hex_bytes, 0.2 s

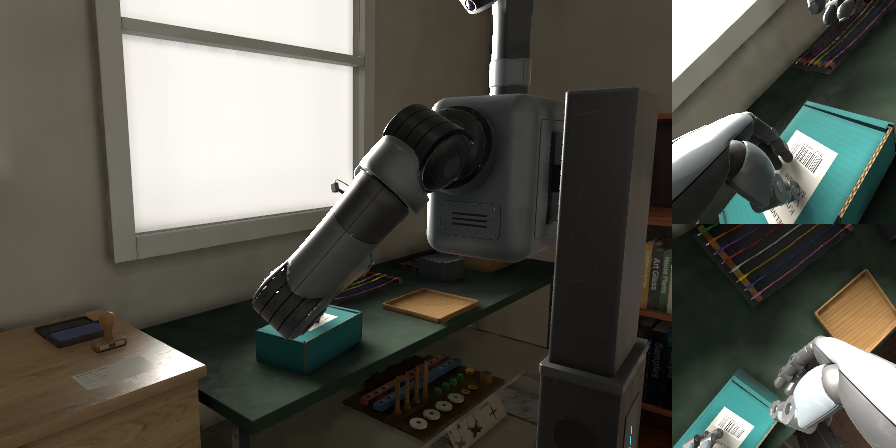R 33 305 1325, -39 69 -62, 36 73 59, 16, tips 17 31 123, 25 63 125, 6 63 125, -13 40 66. L -59 406 1178, -1 100 1, 57 1 -82, 24, tips 17 -26 124, 25 -66 124, 6 -67 124, -13 -40 67. Base. Camera 1296, 0 16 99, 100 0 0

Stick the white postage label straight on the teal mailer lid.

800800800800800800D658008008008008008008008008008008008008117F978D800800800B878008008007FD7EC807800800800800800800800800800
